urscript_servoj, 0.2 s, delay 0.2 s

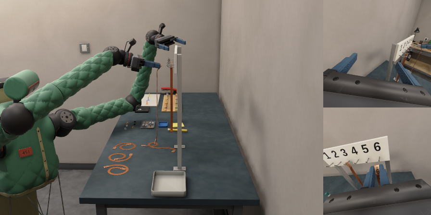R joints 117 8 -73 91 -120 56 57, 707 342 506, 68 70 -24, 72 -70 0, 13. L joints 43 86 21 100 -84 72 -8, 539 708 548, 97 -22 -15, -24 -95 -19, 110. Torso joints 382. Camera 1743 -919 790, -60 75 -28, 78 62 -2
servoj([2.0440, 0.1341, -1.2657, 1.5957, -2.0944, 0.9799, 0.9877]) # right
rq_move(224) # right
servoj([0.7489, 1.4976, 0.3692, 1.7463, -1.4590, 1.2525, -0.1457]) # left
rq_move(0) # left
set_torso([0.382])

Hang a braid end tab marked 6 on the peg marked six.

servoj([2.0359, 0.1150, -1.2603, 1.5509, -2.1379, 0.9365, 0.9826]) # right
rq_move(255) # right
servoj([0.7492, 1.4999, 0.3686, 1.7473, -1.4580, 1.2519, -0.1446]) # left
